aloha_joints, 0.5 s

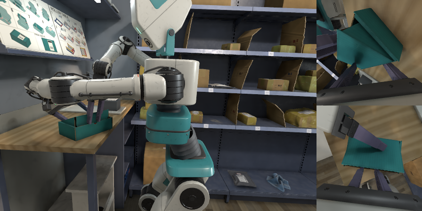R joints 125 5 -115 107 -73 70 123, 400 -10 78, 22 -13 -97, -51 -86 0, 40. L joints 86 10 -89 51 133 -80 -30, 500 -71 70, -37 -63 -69, 78 19 -59, 99. Torso joints 311. Base. Camera 60 782 339, 3 -98 -21, -100 -4 4
[1.496, 0.174, -1.561, 0.898, 2.327, -1.397, -0.520, 0.77, 2.176, 0.079, -2.005, 1.862, -1.281, 1.227, 2.144, 0.31, 0.311, 0.000, 0.000, 0.000]

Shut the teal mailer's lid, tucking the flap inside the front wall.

[1.562, 0.167, -1.642, 0.937, 2.329, -1.361, -0.508, 0.77, 2.199, 0.071, -1.975, 1.873, -1.254, 1.246, 2.161, 0.31, 0.304, 0.000, 0.000, 0.000]
